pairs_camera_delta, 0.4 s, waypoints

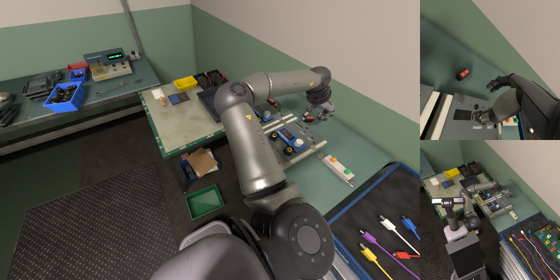R 419 -89 572, 0 59 81, 100 2 -2, 54, tips 13 6 105, 20 73 105, 5 73 105, -9 34 55. Base. Head -26 54. Camera 504, 0 -59 -81

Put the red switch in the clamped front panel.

position x=+56 y=-29 z=+80 rotation rx=+0.5 ry=+0.1 rz=-0.2 grip=+1 thumb thumb_x=+0 thumb_y=+0 thumb_z=+0 index index_x=+0 index_y=+0 index_z=+0 middle middle_x=+0 middle_y=+0 middle_z=+0 ring ring_x=+0 ring_y=+0 ring_z=+0 | base forward=+0 left=+0 turn_left=+0.0
